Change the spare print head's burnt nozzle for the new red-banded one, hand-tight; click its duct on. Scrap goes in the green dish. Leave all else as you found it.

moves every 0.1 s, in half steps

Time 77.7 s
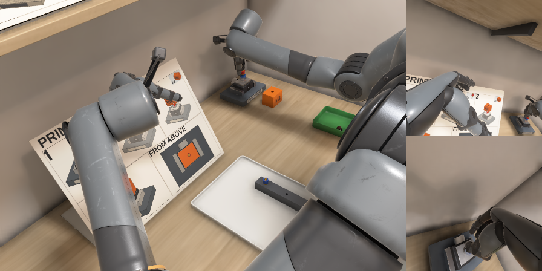C539 R519649523500600500504500600018t520531623i525565625m506566625r487540566e581613434 L463597408539556573587505451096t517513622i529394623m506393625r482393621e489601280

R502500510t496504499
R502500510
R503500508t496501500
R503498508t496499500
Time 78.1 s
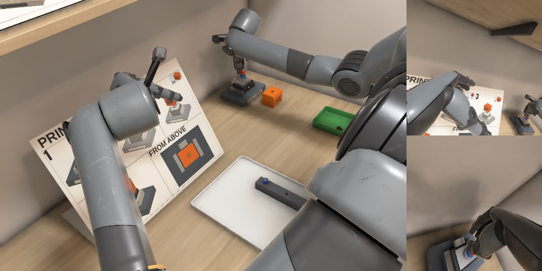C539 R518649524500600500504500600014t518534623i525565625m506566625r487540566e580612435 L464597408539556573587505450096t517513622i529394623m506393625r482393621e489601280

R504498509t496498500
R506500510t496497500
R507502508t497496500
R505502507t497495501 L499498497
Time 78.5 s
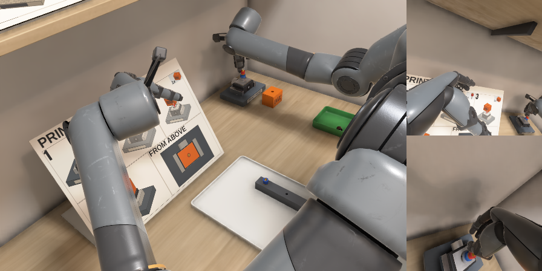C539 R519649526500600500504500600016t516533622i525565625m506566625r487540566e580611436 L464597408539556573587505450096t517513622i529394623m506393625r482393621e489601280

R506502505t498495501
Rt498495501 L501500498
Rt498495501
Rt498495501
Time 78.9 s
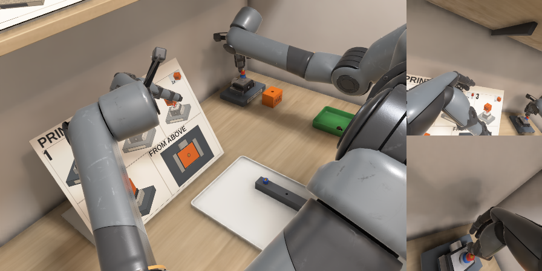C539 R519649527500600501504499600018t516531623i525565625m506566625r487540566e580611437 L464597408539556573587505450096t517513622i529394623m506393625r482393621e489601279

Rt498494501
hold
R505500498t499494501
R510500498t499493501
R512500499
R513502497
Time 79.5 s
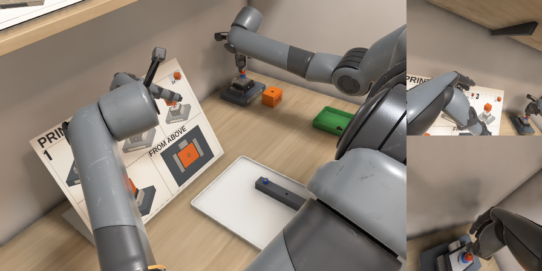C539 R520649528500600501504499600019t518530624i525565625m506566625r487540566e581611437 L463597408539556573587505450096t517513622i529394623m506393625r482393621e489601279

R512502495
R513502493t496493501
R513502493t496492501 L502498501
R509502491t496491501
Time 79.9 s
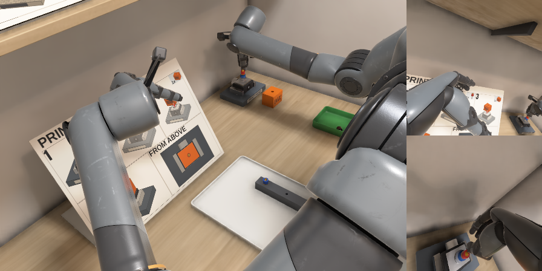C539 R522649527500600501504499600018t517531623i525565625m506566625r487540566e582612436 L464597408539556573587505450096t517513622i529394623m506393625r482393621e489601280

R505504489t497490501 L501500498
R502504487
R501502489 L499500497
R498500490t501494501
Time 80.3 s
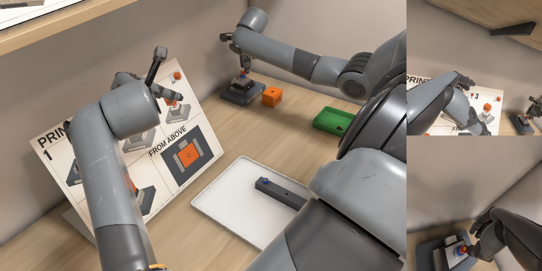C539 R524649526500600500504500600024t513524624i525565625m506566625r487540566e584614435 L464597408539556573587505450096t517513622i529394623m506393625r482393621e489601280

R498500490t502497500
R497500492t503500500
R497500492t504501500
R497500492t504502500
